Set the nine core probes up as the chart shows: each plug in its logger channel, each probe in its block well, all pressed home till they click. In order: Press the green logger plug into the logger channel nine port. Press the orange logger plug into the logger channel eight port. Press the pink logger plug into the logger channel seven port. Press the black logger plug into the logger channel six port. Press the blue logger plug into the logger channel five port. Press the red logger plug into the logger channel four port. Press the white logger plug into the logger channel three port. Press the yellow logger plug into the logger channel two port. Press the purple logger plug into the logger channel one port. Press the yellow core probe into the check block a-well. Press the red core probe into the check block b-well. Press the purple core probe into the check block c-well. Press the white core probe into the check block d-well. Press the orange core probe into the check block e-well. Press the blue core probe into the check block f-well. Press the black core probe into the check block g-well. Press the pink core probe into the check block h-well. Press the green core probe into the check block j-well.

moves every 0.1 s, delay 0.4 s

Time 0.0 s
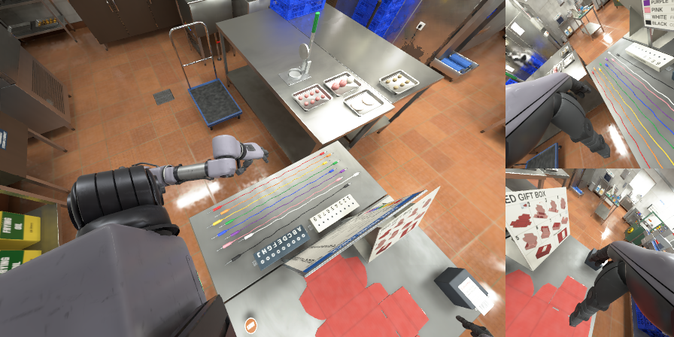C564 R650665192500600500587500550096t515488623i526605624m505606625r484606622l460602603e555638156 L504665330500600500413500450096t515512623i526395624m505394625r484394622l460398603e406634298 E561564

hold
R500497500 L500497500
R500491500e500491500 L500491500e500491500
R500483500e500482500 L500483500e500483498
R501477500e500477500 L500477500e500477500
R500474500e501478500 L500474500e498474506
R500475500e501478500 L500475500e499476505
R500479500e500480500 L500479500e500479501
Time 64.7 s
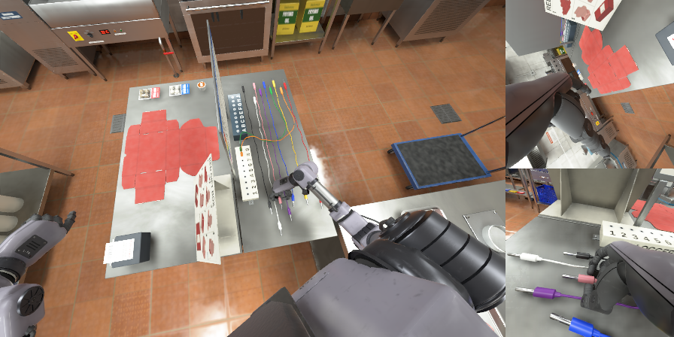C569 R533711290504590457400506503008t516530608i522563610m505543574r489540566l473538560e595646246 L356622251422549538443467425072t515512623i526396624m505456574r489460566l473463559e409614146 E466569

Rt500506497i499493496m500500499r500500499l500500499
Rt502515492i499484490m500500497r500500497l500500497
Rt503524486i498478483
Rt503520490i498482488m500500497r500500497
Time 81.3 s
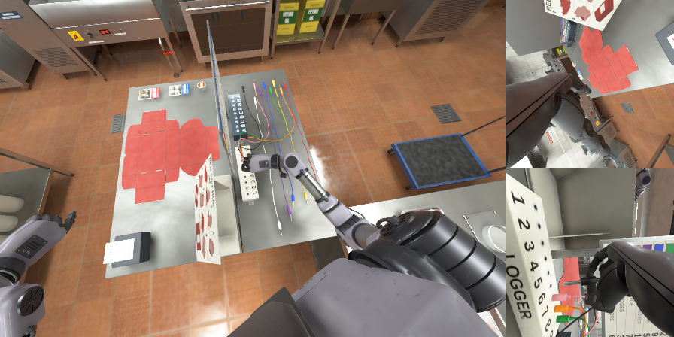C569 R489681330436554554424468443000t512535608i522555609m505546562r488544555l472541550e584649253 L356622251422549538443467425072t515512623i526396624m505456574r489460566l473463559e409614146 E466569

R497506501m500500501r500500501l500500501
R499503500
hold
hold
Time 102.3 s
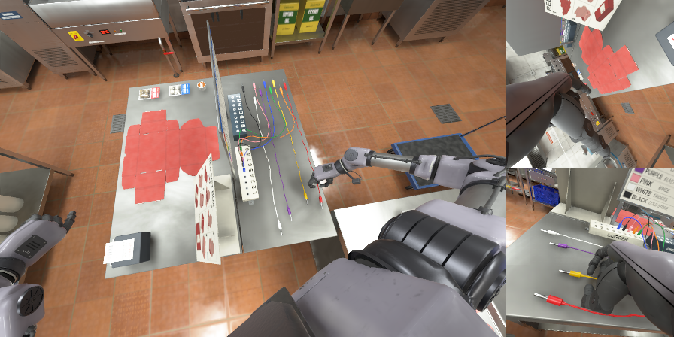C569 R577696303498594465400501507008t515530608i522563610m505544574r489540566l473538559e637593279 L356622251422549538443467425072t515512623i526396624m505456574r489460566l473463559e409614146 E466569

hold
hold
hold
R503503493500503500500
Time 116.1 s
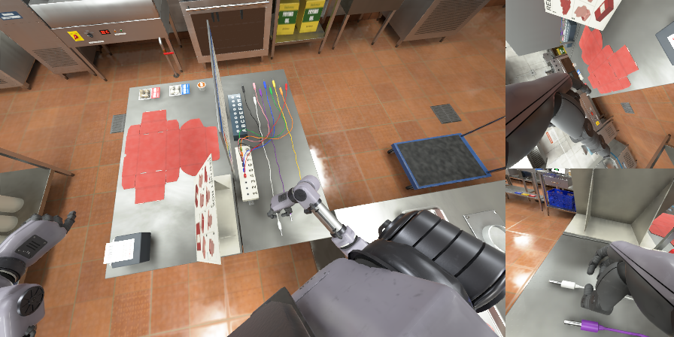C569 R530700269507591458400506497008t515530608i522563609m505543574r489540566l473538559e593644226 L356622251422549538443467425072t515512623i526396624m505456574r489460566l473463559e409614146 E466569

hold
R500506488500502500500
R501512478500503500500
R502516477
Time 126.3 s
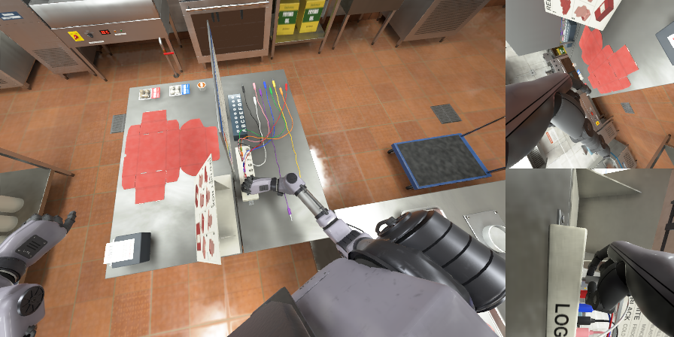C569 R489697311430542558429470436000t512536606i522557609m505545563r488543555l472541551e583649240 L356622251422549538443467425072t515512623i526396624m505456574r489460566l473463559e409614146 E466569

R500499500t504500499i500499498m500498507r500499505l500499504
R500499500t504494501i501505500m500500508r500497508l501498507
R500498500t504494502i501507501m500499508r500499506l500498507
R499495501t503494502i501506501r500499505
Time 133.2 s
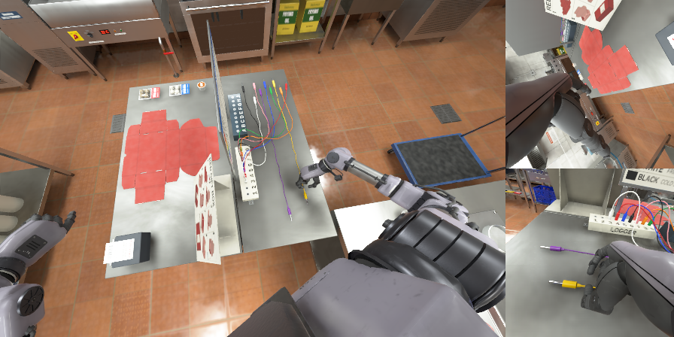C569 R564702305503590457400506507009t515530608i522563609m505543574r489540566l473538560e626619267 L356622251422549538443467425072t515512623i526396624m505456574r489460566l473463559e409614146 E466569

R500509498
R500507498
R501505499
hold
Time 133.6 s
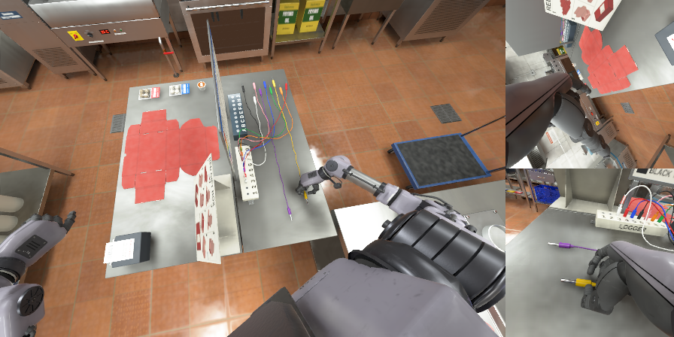C569 R565708297503590457400506507009t515530608i522563609m505543574r489540566l473538560e626622261 L356622251422549538443467425072t515512623i526396624m505456574r489460566l473463559e409614146 E466569

R500501501
hold
hold
Rt500501500i500499500
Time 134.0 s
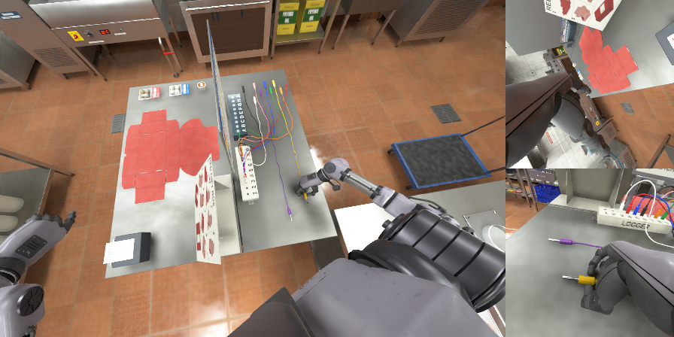C569 R565711296503590457400506507008t515530608i522563609m505543574r489540566l473538560e624625259 L356622251422549538443467425072t515512623i526396624m505456574r489460566l473463559e409614146 E466569

Rt500504500i500496500
Ri500496500
Ri499495500
Rt499502500i499495500
Rt500502499i500496498
Rt501512494i499489492m500500498r500501498l500500498
Rt503520489i499482486m500500497r500500497
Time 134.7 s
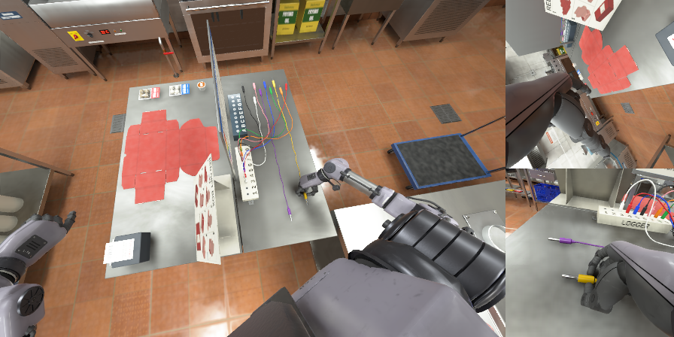C569 R565711297503590457400506507004t516533608i522560609m505543574r489540566l473538560e623625259 L356622251422549538443467425072t515512623i526396624m505456574r489460566l473463559e409614146 E466569

R500500500t502517492i499486491m500500497r500500497l500500497
R500498501t502512495i499489494m500500497r500500497
R499494501t502509497i499491497m500500497r500500497l500500498
R497488502i499491496m500500497l500500498
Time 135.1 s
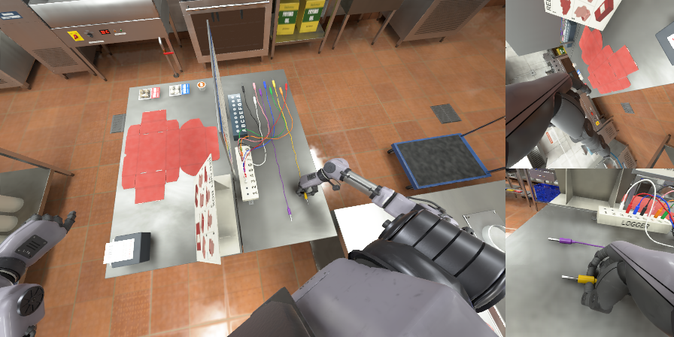C569 R565712297503590457400506507002t516534607i522557609m505543573r489540565l473538559e623625259 L356622251422549538443467425072t515512623i526396624m505456574r489460566l473463559e409614146 E466569

R494482503m500500497r500501497l500500498
R487475504502499501500
R478469505504498503500m500500497r500501497l500501498
R468467503510497506500
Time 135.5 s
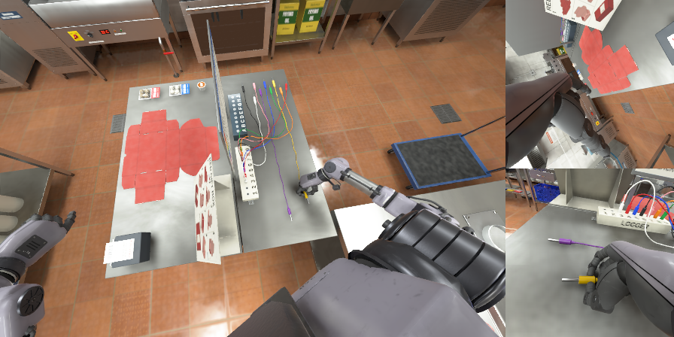C569 R565711297503590457400506507000t514535607i522556608m505543570r489540562l473538556e624624260 L356622251422549538443467425072t515512623i526396624m505456574r489460566l473463559e409614146 E466569

R460468501517495509500m500501497r500501498l500501498
R456472499520493511500t503511495i499490494l500501498
R456477498521493512500t504513493i499488492r500501499
R457481499521493513500t504516492i499486491m500501499l500501499
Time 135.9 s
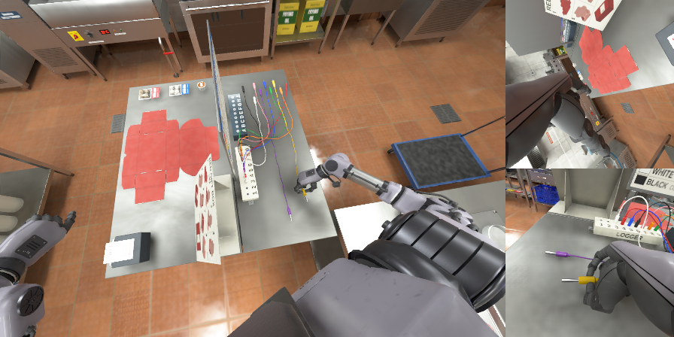C569 R559700299502592460400505506000t514535608i522556609m505543566r488541558l473538554e628619263 L356622251422549538443467425072t515512623i526396624m505456574r489460566l473463559e409614146 E466569

R461486499521494512500t504513494i499488493l500501499
R462488499522493512500t504515492i499486491
R462489499522493512500t505517491i499484490
R464492500521493512500t505515492i499486491r500501500
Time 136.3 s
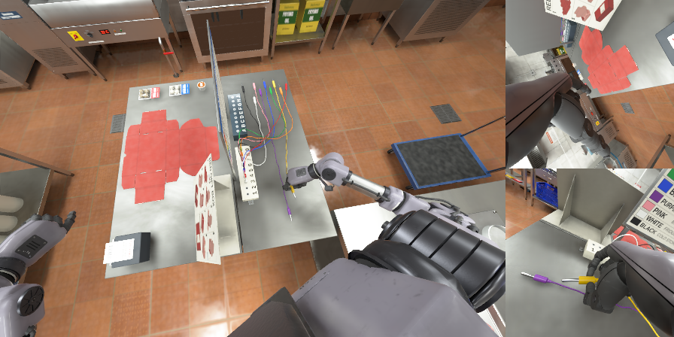C569 R540688299489598486401489496000t514535608i522556609m505544563r488542556l472539551e627621258 L356622251422549538443467425072t515512623i526396624m505456574r489460566l473463559e409614146 E466569

R466494500521494512500t505517491i499484490
R467496500522494512500t506520489i499483488
R469497500521493511500t506522487i499481486
R471499501521493511500
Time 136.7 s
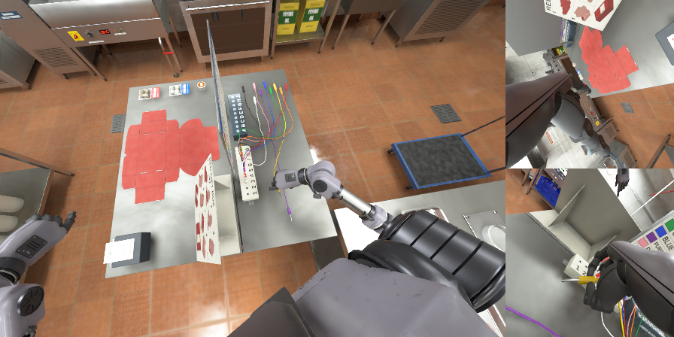C569 R523682300471595515405475480000t513535607i522556608m505545562r488543556l472540551e615634243 L356622251422549538443467425072t515512623i526396624m505456574r489460566l473463559e409614146 E466569

R472501502522493512500
R474503502521493511500
R475505503521493511500
R480506504518494510500
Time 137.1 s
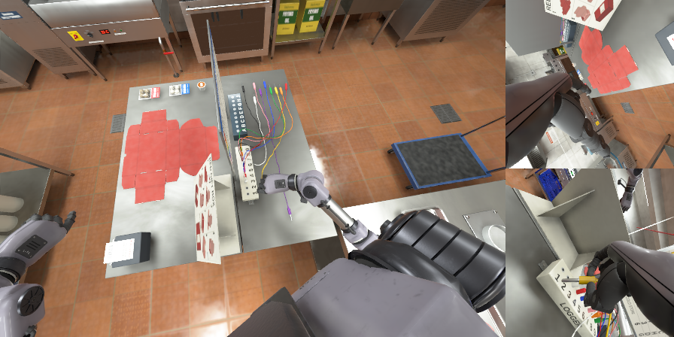C569 R510680300455582536412468464000t513535607i522556608m505545562r488543556l472540551e601642230 L356622251422549538443467425072t515512623i526396624m505456574r489460566l473463559e409614146 E466569

R485508503514495508500
R490510503508497504500
R492511502t507517491i499484489
R495508501t506512494i499488492m500500499r500500499l500501499
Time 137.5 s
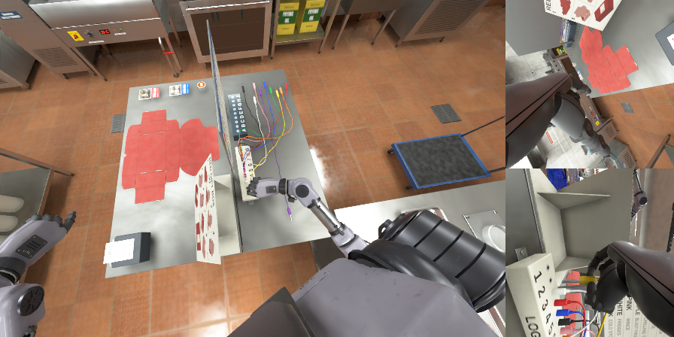C569 R497680302438558553423468445000t512536607i522556608m505545562r488543556l472540551e591645227 L356622251422549538443467425072t515512623i526396624m505456574r489460566l473463559e409614146 E466569

R499505501t505508496i499491495
R501502501
R501501500l500500501
hold
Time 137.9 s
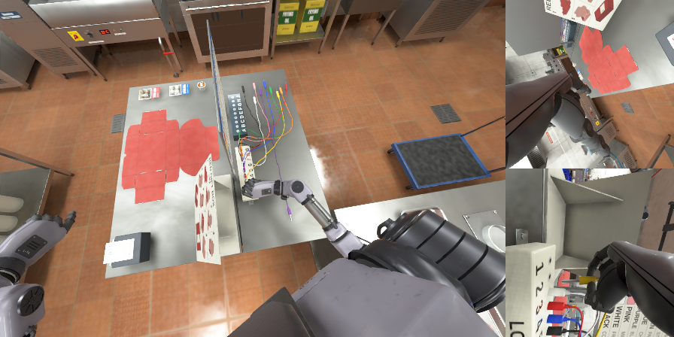C569 R491683303430542558429471436000t512536607i522556608m505545562r488543556l472540551e588647230 L356622251422549538443467425072t515512623i526396624m505456574r489460566l473463559e409614146 E466569

hold
hold
hold
R499504500498500502500
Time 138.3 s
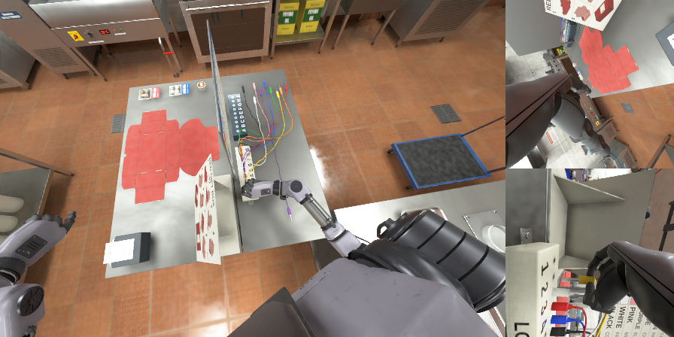C569 R490685303430542558429471436001t514534608i522556609m505545562r488543555l472541550e587647230 L356622251422549538443467425072t515512623i526396624m505456574r489460566l473463559e409614146 E466569

R499506500496500504500
R499506500
R500505500
hold
hold
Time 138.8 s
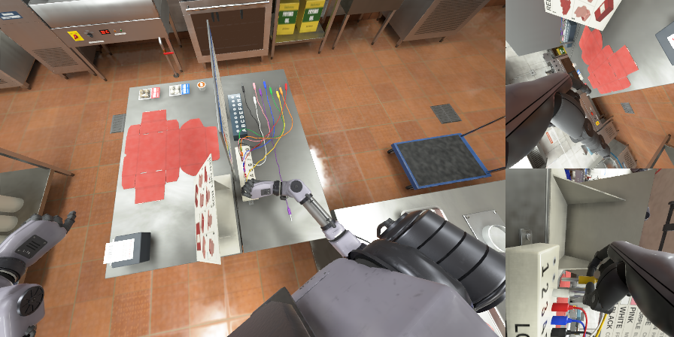C569 R490686303430542557429469436001t514534608i522556609m505545562r488543555l472541551e587647231 L356622251422549538443467425072t515512623i526396624m505456574r489460566l473463559e409614146 E466569

hold
hold
R500502500
R500503500
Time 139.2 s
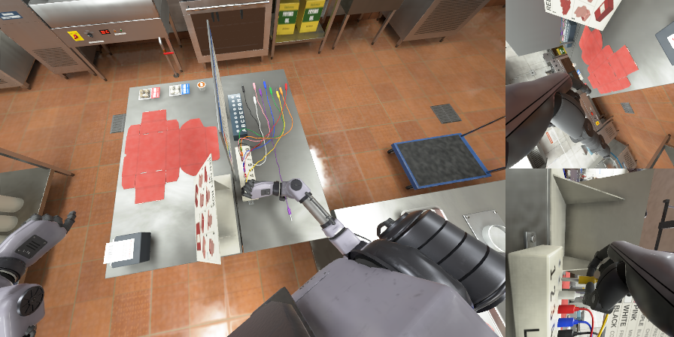C569 R490688303429542556430466437001t514534608i522556609m505545562r488543555l472541551e587648232 L356622251422549538443467425072t515512623i526396624m505456574r489460566l473463559e409614146 E466569

R500502500
R500502500
R500502500
R500502501
R500502501
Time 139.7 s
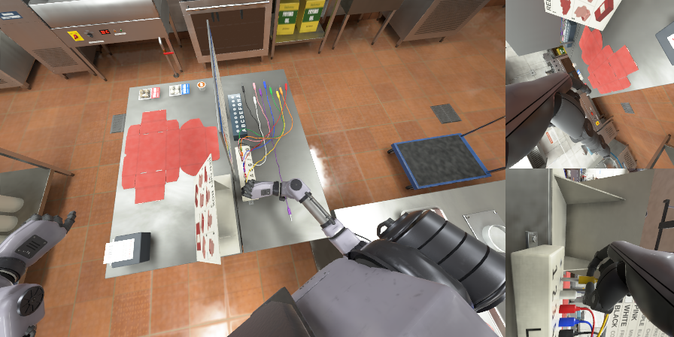C569 R490688303429542556430466437001t514534608i522556609m505545562r488543555l472541551e587648233 L356622251422549538443467425072t515512623i526396624m505456574r489460566l473463559e409614146 E466569

R500503500
R500503499
R500502499
R500502500
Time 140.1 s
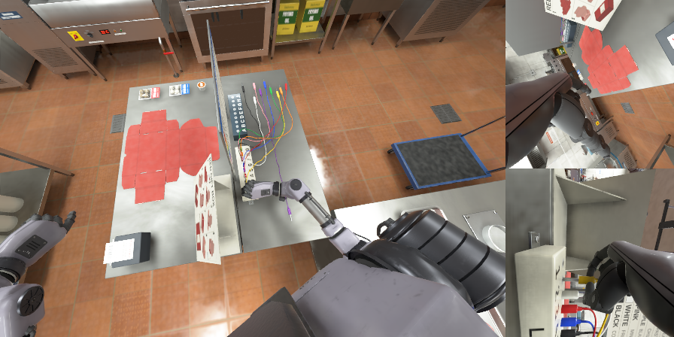C569 R490689303429542556430466437001t514534608i522556609m505545562r488543555l472541551e587648233 L356622251422549538443467425072t515512623i526396624m505456574r489460566l473463559e409614146 E466569

R500502500
hold
hold
R500502500
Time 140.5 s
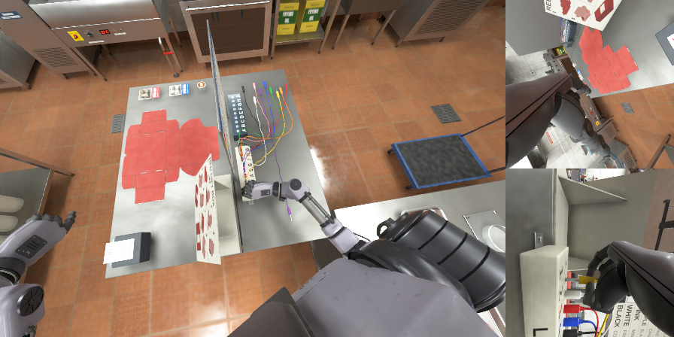C569 R490690303429542556430466437001t514534608i522556609m505545562r488543555l472541551e587648233 L356622251422549538443467425072t515512623i526396624m505456574r489460566l473463559e409614146 E466569

R501504500t502509496i499493496m500500501r500500501l500499500
R501505500t502508497
R501506499t503509496
R501507499500500500500t503510495i499491494
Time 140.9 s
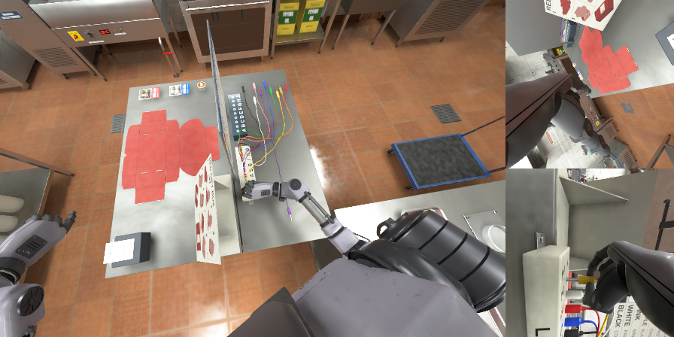C569 R490691303429542556430466437001t514534608i522556609m505545562r488543555l472541551e587648233 L356622251422549538443467425072t515512623i526396624m505456574r489460566l473463559e409614146 E466569

R501507499t504512495i499489494
R501506500t504513494i499488493
R502506500t505514493i499487492
R502507499t505515493i499486491
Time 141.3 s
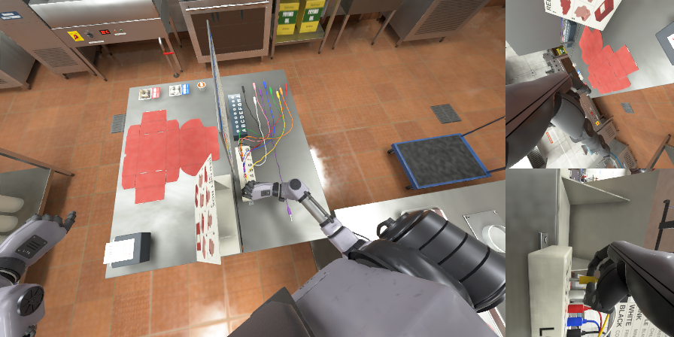C569 R490692303429542556430466437001t513535607i522556608m505545562r488543556l472540551e587648233 L356622251422549538443467425072t515512623i526396624m505456574r489460566l473463559e409614146 E466569

R502509499t505514493
R502510499
R502510499t506513494
R502511499
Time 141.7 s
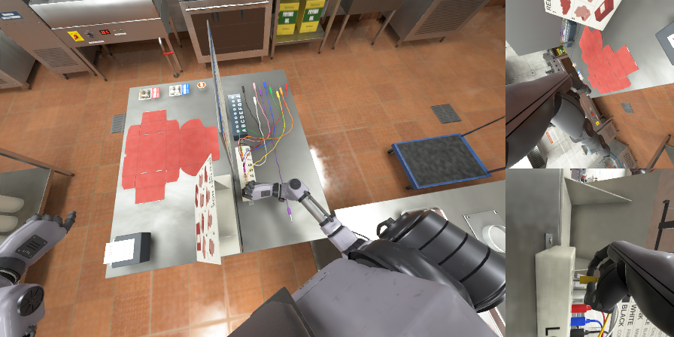C569 R490694303428541556430465437000t513535607i522556608m505545562r488543556l472540551e586648234 L356622251422549538443467425072t515512623i526396624m505456574r489460566l473463559e409614146 E466569

R502509499
R502508499
R502508499
hold
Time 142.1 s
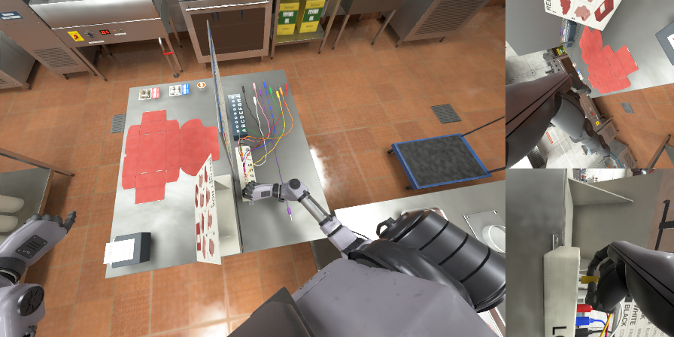C569 R490696303428541556430465437000t511536606i522556608m505545562r488543556l472540551e586648235 L356622251422549538443467425072t515512623i526396624m505456574r489460566l473463559e409614146 E466569

hold
hold
R501503500t504506498i499492496
R500500500t501500500i500499500
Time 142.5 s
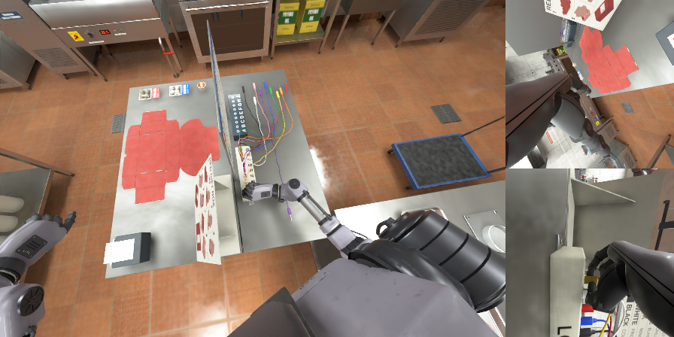C569 R490697303428541556431465437000t511536606i522556608m505545562r488543556l472540551e586649235 L356622251422549538443467425072t515512623i526396624m505456574r489460566l473463559e409614146 E466569

R500499500t500499500i500501500
R501499499
R504497498t500500499i500501500
R509495495t500499500
R519491490499500500500t500496500i500503500
R527488487497501498500t500497500i500503499
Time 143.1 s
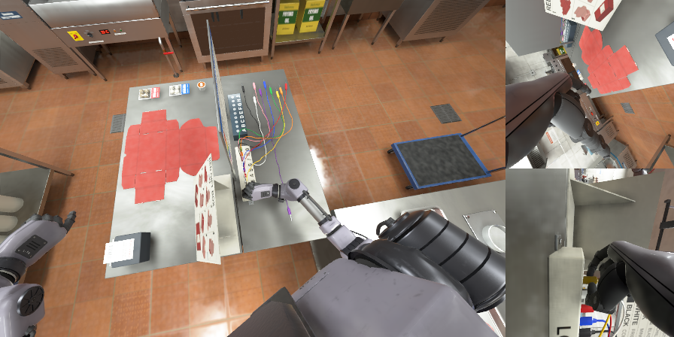C569 R490697303429542556430466437002t511535607i522557609m505545562r488543556l472540551e585648235 L356622251422549538443467425072t515512623i526396624m505456574r489460566l473463559e409614146 E466569

R533487486491503494500t502497501i500504500m500499505r500498504l500499503
R534487486484504490500t503499501m500499506r500499505l501498505
R532488488480505488500t503499502m500500506r500499505l501498506
R528491491479506488500t503499501m500500506r500499505l500499505
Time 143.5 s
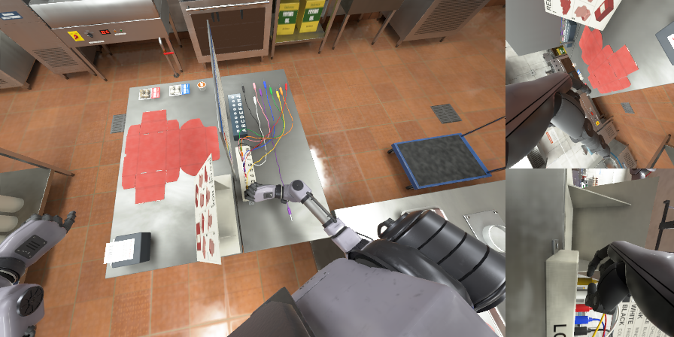C569 R493695302429542556430466437003t511534606i522559609m505545562r488543556l472540551e591647233 L356622251422549538443467425072t515512623i526396624m505456574r489460566l473463559e409614146 E466569

R525494492479506488500m500500505r500499504l500499504
R523496493479506487500m500499504r500498504
R522497494480506487500
R521499495480506487500
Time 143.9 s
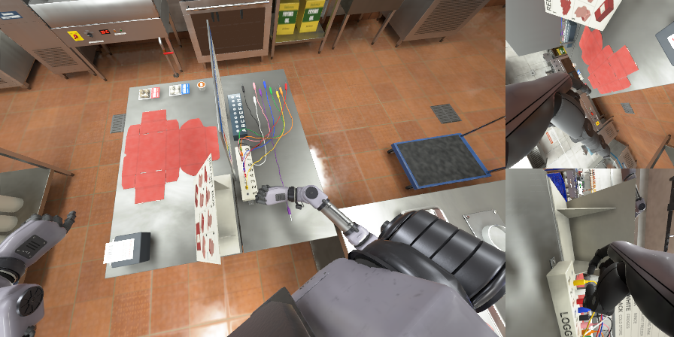C569 R509690295439562549422464448008t513531608i522563609m505544568r488542560l473538555e606639228 L356622251422549538443468425072t515512623i526396624m505456574r489460566l473463559e409614146 E466569

R520501496479506487500m500500501r500500501
R519501496479506487500
R518502496479506487500
R517504496479506488500
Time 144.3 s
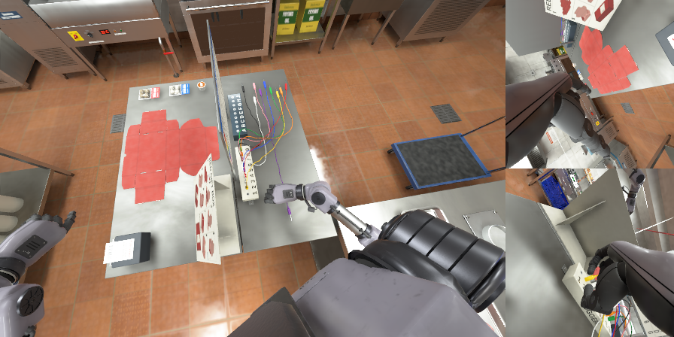C569 R520689291456585531412467466008t515530608i522563609m505543573r489540565l473537559e613634229 L356622251422549538443467425072t515512623i526396624m505456574r489460566l473463559e409614146 E466569

R516506497479506488500
R516508497480505487500
R515511498479505487500
R513513498480505488500
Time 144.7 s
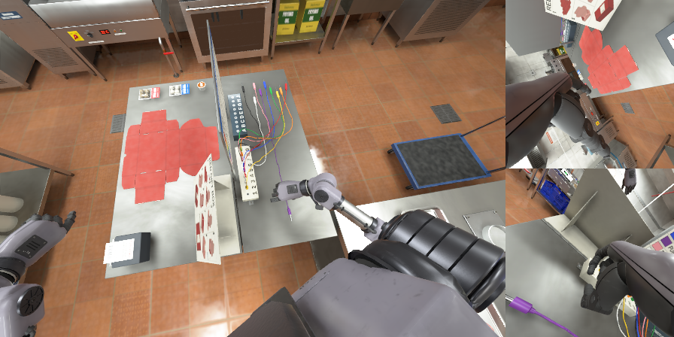C569 R529690289476597506404477483008t515530608i522563609m505543574r489540566l473537559e618632235 L356622251422549538443467425072t515512623i526396624m505456574r489460566l473463559e409614146 E466569

R511515498483505490500
R508516498487503492500
R505516499492502495500
R503514500
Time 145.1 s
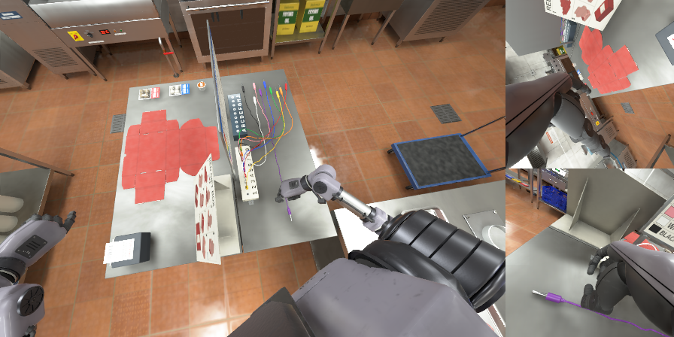C569 R537693286494597477400493496008t515530608i522563609m505543574r489540566l473537559e618632244 L356622251422549538443467425072t515512623i526396624m505456574r489460566l473463559e409614146 E466569

R502510500
R501505500
R500502500
hold
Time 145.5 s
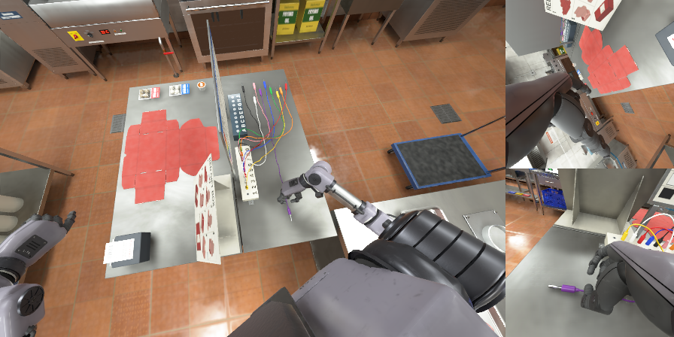C569 R541700285504591458400505501008t515530608i522563609m505543574r489540566l473537559e612636247 L356622251422549538443467425072t515512623i526396624m505456574r489460566l473463559e409614146 E466569

hold
hold
R501506490
R503512480500499500500
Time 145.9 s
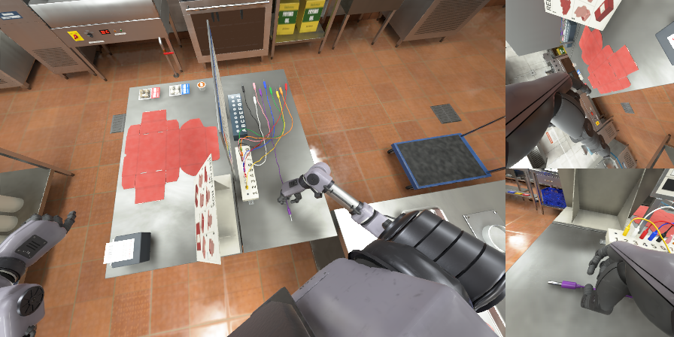C569 R542702285505591458400506501008t515530608i522563609m505543574r489540566l473537559e611637246 L356622251422549538443467425072t515512623i526396624m505456574r489460566l473463559e409614146 E466569

R503515479
R503514488
R502512494
R501509497
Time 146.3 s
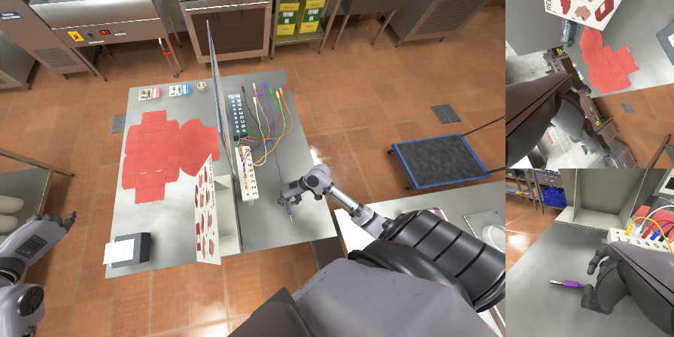C569 R542704282505591458400506501008t515530608i522563609m505543574r489540566l473537559e611637244 L356622251422549538443467425072t515512623i526396624m505456574r489460566l473463559e409614146 E466569

R500507498
R500505500
hold
hold
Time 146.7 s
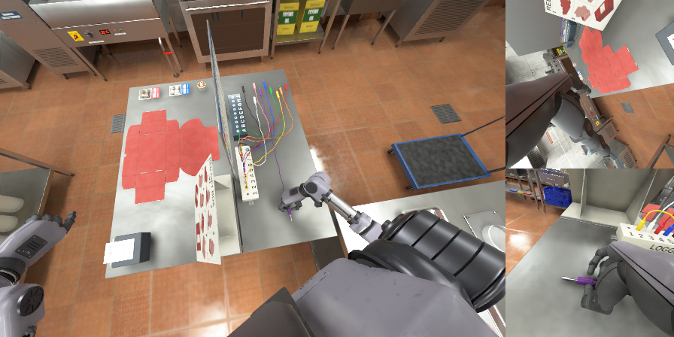C569 R543710277505591458400506501008t515530608i522563609m505543574r489540566l473537559e609638238 L356622251422549538443467425072t515512623i526396624m505456574r489460566l473463559e409614146 E466569

R500501500
hold
Rt500501501i500499501
Rt500504501i500496501
Ri499495500
Ri499495500
Rt499500500
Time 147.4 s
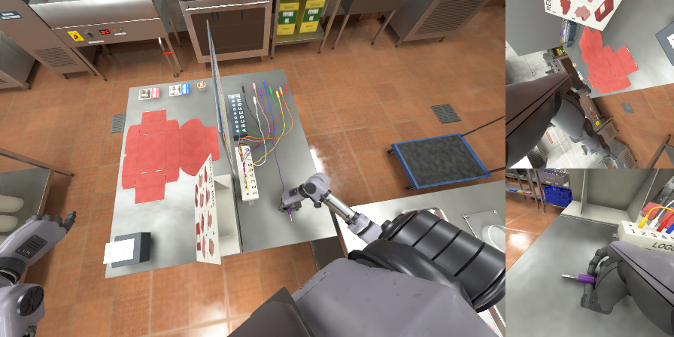C569 R543711277505591458400506501008t516530608i522563609m505543574r489540566l473537559e608639238 L356622251422549538443467425072t515512623i526396624m505456574r489460566l473463559e409614146 E466569

Rt500506496i499492495m500500498r500500499l500501499
Rt501516491i499485489m500500497r500500497l500500498
Rt503522487i499480484m500500497l500500497
Rt503518491i499483489m500500497r500500497
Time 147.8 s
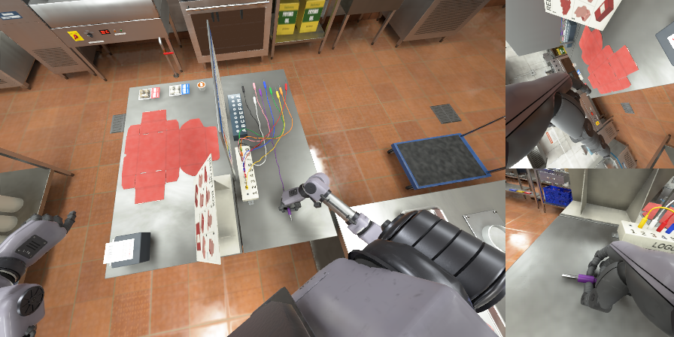C569 R543711277505591458400506501003t517533608i522559610m505543574r489540566l473537559e608639238 L356622251422549538443467425072t515512623i526396624m505456574r489460566l473463559e409614146 E466569

R500498501t503513495i499488494m500500497r500500497l500500498
R499494502t503510497i499490496m500500497l500500498
R498488503i499491495m500500497r500500497l500500498
R496482505t503509496i499491495m500500497r500500497l500500498
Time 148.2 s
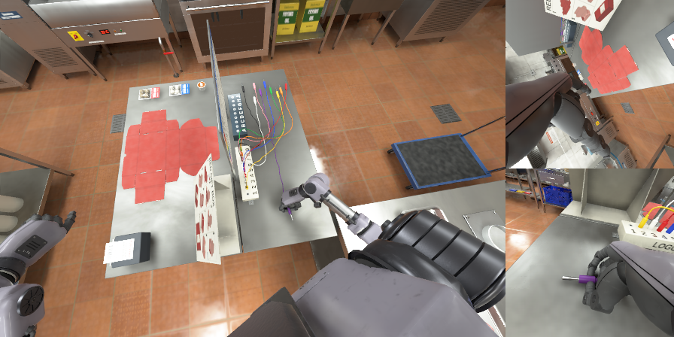C569 R543712277505591458400506501000t515535607i522556607m505544572r489540564l473537557e608639238 L356622251422549538443467425072t515512623i526396624m505456574r489460566l473463559e409614146 E466569

R491474507501499501500m500500497l500501498
R485468509505498503500m500500497r500501497l500501498
R478466509511497506500
R473467508517495510500t504512494i499489493m500501498l500501498
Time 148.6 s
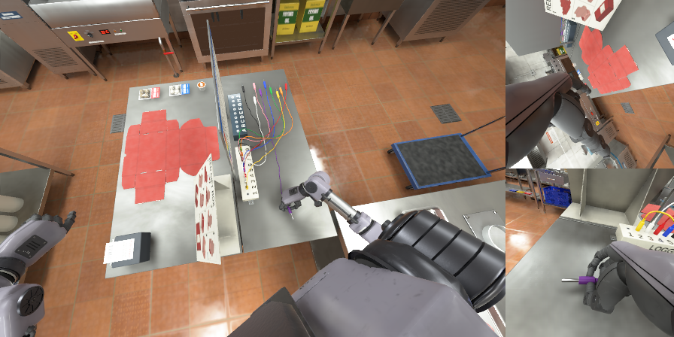C569 R543708278505591458400506501000t514534608i522556609m505544568r489540560l473537554e609638238 L356622251422549538443467425072t515512623i526396624m505456574r489460566l473463559e409614146 E466569

R472472508520494512500m500501498r500501499
R473477508521494512500t503510496i499491495r500502499l500501499
R474483507521494512500t503511495i499490494l500501499
R475486505520494513500t503510496i499491495
